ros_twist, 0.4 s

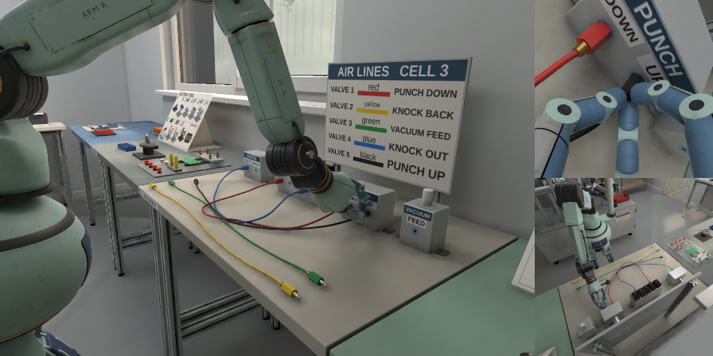R 601 -199 50, 79 1 -62, 29 -89 36, 6, tips 0 -6 147, 13 7 146, -6 9 148. Base. Camera -3 -705 349, 55 79 -28, 82 -57 0

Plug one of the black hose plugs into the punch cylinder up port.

twist: {linear: {x: -0.002, y: 0.000, z: 0.001}, angular: {x: 0.00, y: 0.00, z: 0.00}}
gripper: {position: 0.011}
thumb: {thumb_x: 0.000, thumb_y: -0.054, thumb_z: 0.012}
index: {index_x: 0.003, index_y: 0.003, index_z: 0.000}
middle: {middle_x: -0.054, middle_y: 0.031, middle_z: 0.015}
cmd_vel: {linear: {x: 0.000, y: 0.000}, angular: {z: 0.000}}
